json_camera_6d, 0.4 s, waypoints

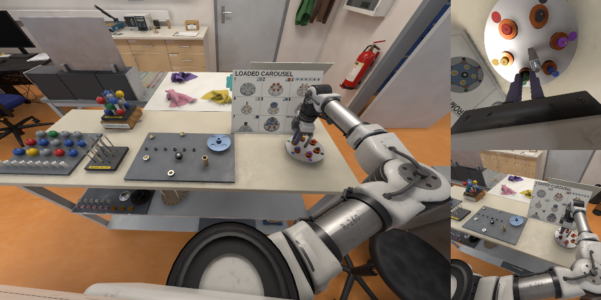R 328 -49 698, 0 66 75, -12 75 -65, 17. Base. Camera 544, 0 -66 -75
{"arm": {"position": [0.328, -0.049, 0.698], "rotation": [0.992, 0.091, -0.082, -0.122, 0.747, -0.653], "gripper": 0.017}, "base": [0.000, 0.000, 0.000]}

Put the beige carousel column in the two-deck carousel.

{"arm": {"position": [0.328, -0.049, 0.698], "rotation": [0.992, 0.091, -0.082, -0.122, 0.747, -0.653], "gripper": 0.036}, "base": [0.000, 0.000, 0.000]}
